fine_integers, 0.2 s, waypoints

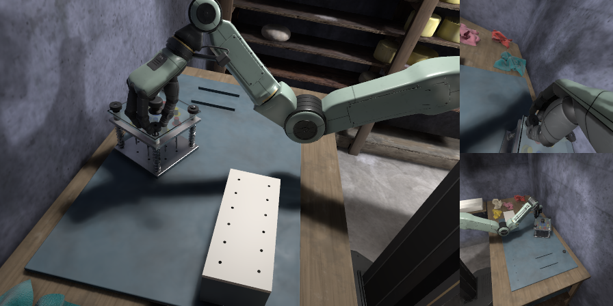R 770 115 1058, 4 5 -100, 65 76 6, 22, tips 19 32 149, 31 73 150, 8 73 150, -13 52 68. Base. Camera 547 664 1493, 5 -75 -66, -98 -17 12
76950,11546,105836,10787,29252,939,2164,1889,3229,14877,3110,7277,15025,770,7330,14980,-1331,5167,6814,0,0,0

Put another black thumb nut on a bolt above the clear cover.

76959,11547,105222,10790,29258,935,655,2025,4070,14693,2984,6646,14854,765,7058,14889,-1325,5089,6762,1,0,1
